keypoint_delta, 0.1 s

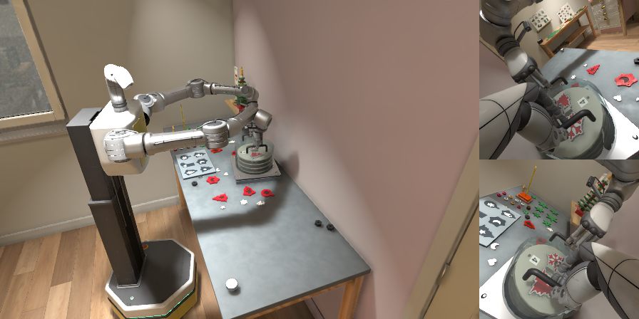R 71 825 1493, 1 100 -1, -12 1 99, 7, tips 17 40 134, 26 63 135, 7 64 136, -11 64 132. L 49 823 1643, 1 100 -1, -11 1 99, 6, tips 17 -38 134, 26 -60 136, 6 -60 136, -11 -59 131. Base. Camera 1845, -2 52 85, 100 3 0

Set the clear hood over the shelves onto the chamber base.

R500501498500501507502501494t496525488i496484493m499489495r499493498 L500503499500501496498501508t497472488i495520491m499513494r500503499 B500500500
